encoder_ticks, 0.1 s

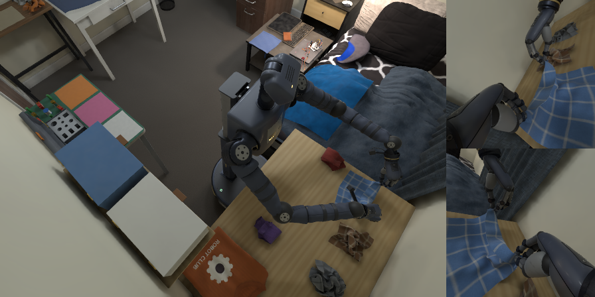R joints 59 11 -62 62 52 -44 1, 690 36 91, 16 14 -98, 73 65 21, 0, tips 20 50 121, 25 61 126, 5 50 122, -13 52 122, -28 53 109. L joints 48 31 -34 63 75 -57 -42, 691 231 91, 15 -14 -98, -69 69 -21, 0, tips 16 -42 122, 22 -56 126, 4 -55 125, -13 -50 122, -27 -52 109. Torso joints 720. Base. Camera 301 -566 1310, -29 33 -90, 79 62 -3
2716,2170,1347,2756,2640,1552,2063,0,20,50,121,25,61,126,5,50,122,-13,52,122,-28,53,109,2591,2404,1663,2766,2903,1400,1573,0,16,-42,122,22,-56,126,4,-55,125,-13,-50,122,-27,-52,109,720,0,0,2048

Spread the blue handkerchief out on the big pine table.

2708,2180,1344,2787,2623,1536,2088,0,19,71,108,20,39,117,4,50,121,-13,52,122,-28,53,109,2575,2420,1663,2796,2897,1397,1591,0,19,-69,108,20,-38,117,4,-47,121,-13,-50,122,-27,-52,109,720,0,0,2048
